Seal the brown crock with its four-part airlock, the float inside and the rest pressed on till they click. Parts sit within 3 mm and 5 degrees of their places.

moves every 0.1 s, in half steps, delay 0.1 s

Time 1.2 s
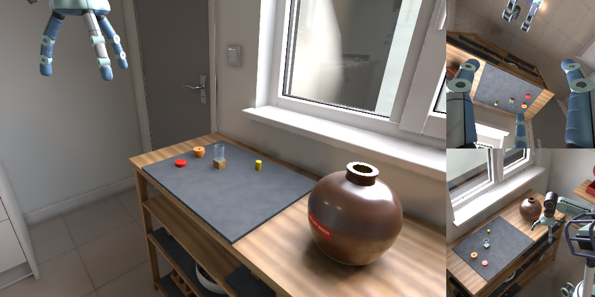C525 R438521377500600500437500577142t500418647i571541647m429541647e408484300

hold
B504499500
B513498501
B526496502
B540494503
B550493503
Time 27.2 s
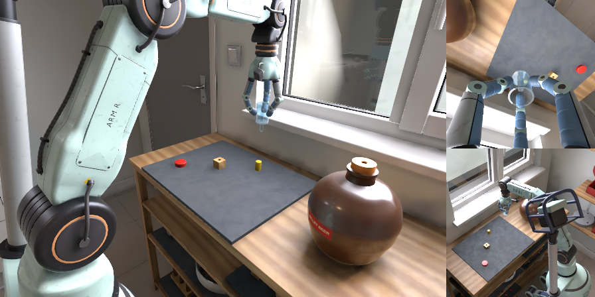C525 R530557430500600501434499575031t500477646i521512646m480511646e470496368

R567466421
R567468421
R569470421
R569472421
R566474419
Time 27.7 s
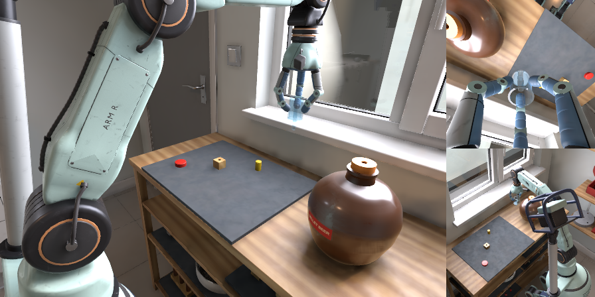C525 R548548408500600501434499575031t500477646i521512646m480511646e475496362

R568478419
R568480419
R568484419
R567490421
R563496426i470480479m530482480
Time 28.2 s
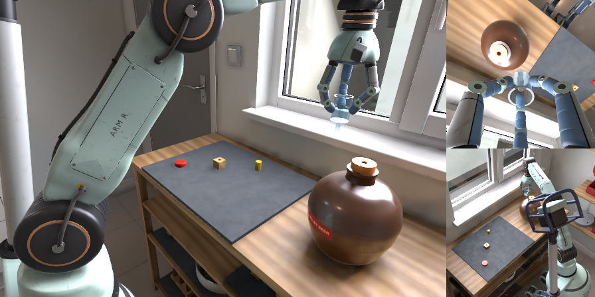C525 R566542386500600501434499575031t500477646i521512646m480511646e486501358

R549508441
R531518462
R514518482t500524488i473481482m527483483
R503514496t500519491i479484487m521487488
hold
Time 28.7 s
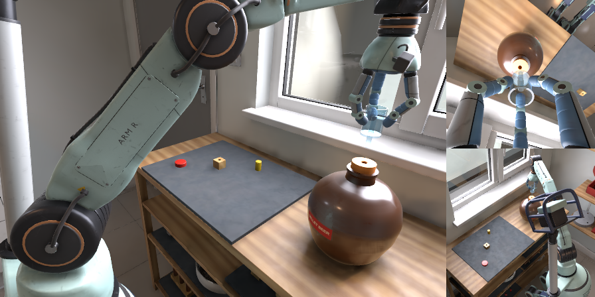C525 R576545375500600501434499575031t500477646i521512646m480511646e495506354

R500502502
hold
hold
hold
R500518500
R502534500
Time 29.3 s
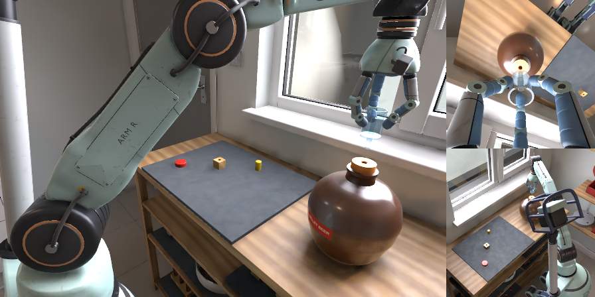C525 R576546375500600500434500575031t500476646i521512646m480511646e494506354

R502536500
R500534500m521486488
R500530500
R500528500
R500528500
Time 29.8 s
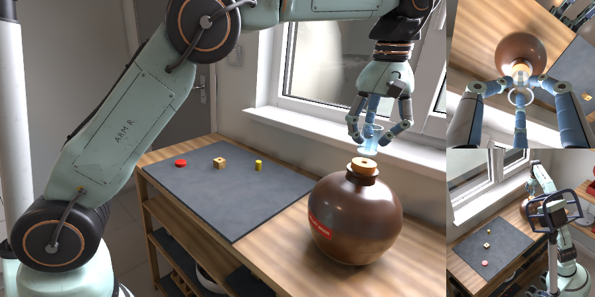C525 R576555375500600500434500575031t500476646i521512646m480511646e492504354

R500528500
R500526500
R500524500
R500526500t500521490i477484486m523486487
R502532502t500524489i475483484m526485485
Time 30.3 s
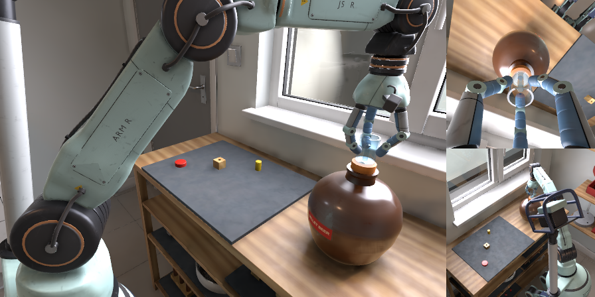C525 R576561375501600501434500575031t500476646i521511645m480511646e491504354

Rt500526487i471484482m530484481
R502526500t500527486i470483481m531483480
R502516500
R502504500
R502498500
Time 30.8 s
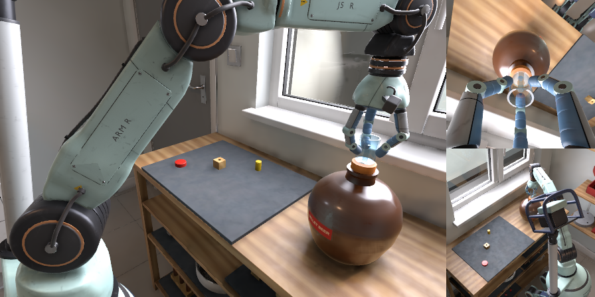C525 R576561375501600500434500575031t500476646i521512645m481511645e491504354

R500494500
R500494500
Rt500524488i472484482m528484482
Rt500527486i469482479m530482479
hold
Rt500520491i476486486m524486486
Rt500507498i491495497m509495497
Rt500499500i501500500m499500500
Rt500497500i502501500m498501500
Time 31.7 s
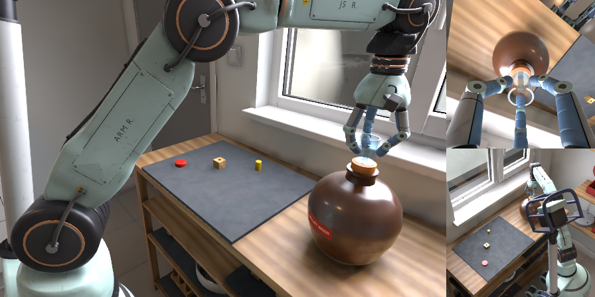C525 R576560375500600500434500575033t500475647i522512646m480512646e492504354

Rt500496499i504502499m496502499
Rt500491500i507504500m491505500
Rt500493500
hold
Ri501501500
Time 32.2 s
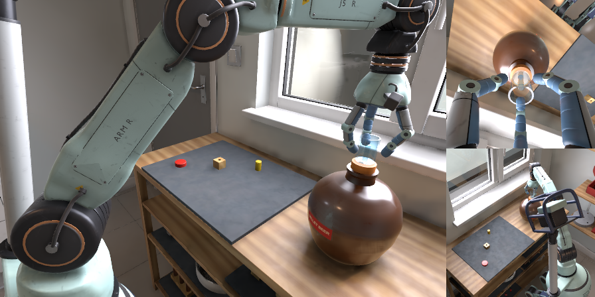C525 R576560375500600500434500575051t500466646i529517646m471517646e492504354

hold
hold
R500482500
R500460502
R495436511
R489424526
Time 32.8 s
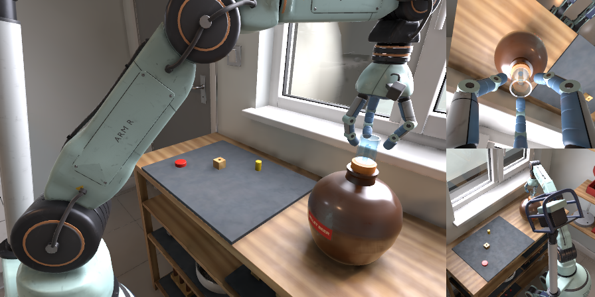C525 R576554375500600500434500575053t500466646i530517646m470517646e492504354

R475442556
R460474582
R453500595
R452514597
R453526595
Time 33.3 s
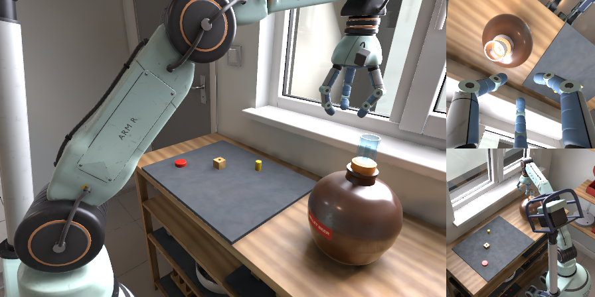C525 R567545394500600500434500575053t500466646i530517646m470517646e490505360

R455534594
R457538592
R457542590
R457546588
R458550586
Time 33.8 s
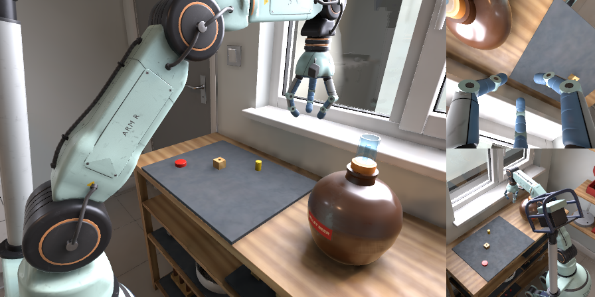C525 R555555419500600500434500575053t500466646i530517646m470517646e485505369

R458554584
R460556584
R462560579
R462564579
R463570575
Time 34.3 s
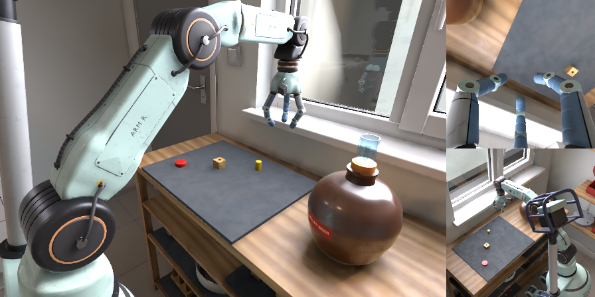C525 R544570442500600500434500575053t500466646i530517646m470517646e483509379

R465572573
R468578566
R471582560
R474588552
R479590543
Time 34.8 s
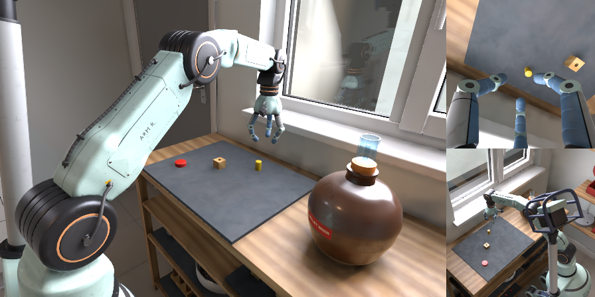C525 R536592460500600500434500575053t500466646i530517646m470517646e484518391

R487578528
R494560513
R497536504
R500518502
hold
